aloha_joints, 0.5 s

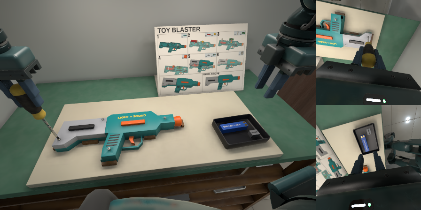R joints 96 88 -70 120 -76 112 -43, 316 -394 221, 0 0 -100, -98 20 0, 30. L joints 102 40 -83 98 101 -103 -136, 459 173 223, 1 0 -100, 27 96 1, 29. Torso joints 347. Base. Head -19 43. Camera 107 -27 460, 69 -24 -68, -33 -95 0
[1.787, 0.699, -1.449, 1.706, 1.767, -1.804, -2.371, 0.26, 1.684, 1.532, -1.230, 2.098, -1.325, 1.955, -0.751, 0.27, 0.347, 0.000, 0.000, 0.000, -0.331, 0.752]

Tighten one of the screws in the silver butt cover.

[1.819, 0.698, -1.476, 1.697, 1.792, -1.796, -1.958, 0.00, 1.684, 1.532, -1.230, 2.097, -1.324, 1.956, -0.751, 0.27, 0.346, 0.000, 0.000, 0.000, -0.331, 0.752]
